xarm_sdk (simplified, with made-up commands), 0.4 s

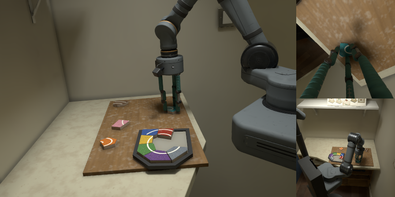R 475 31 885, -1 -1 -100, 60 80 -1, 44. Base. Camera -141 721 1243, 70 -64 -33, -69 -72 -8
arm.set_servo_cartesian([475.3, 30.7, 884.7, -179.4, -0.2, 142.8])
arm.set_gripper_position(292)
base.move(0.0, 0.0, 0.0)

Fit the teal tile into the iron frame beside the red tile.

arm.set_servo_cartesian([475.3, 30.6, 886.6, -179.6, -0.1, 142.8])
arm.set_gripper_position(242)
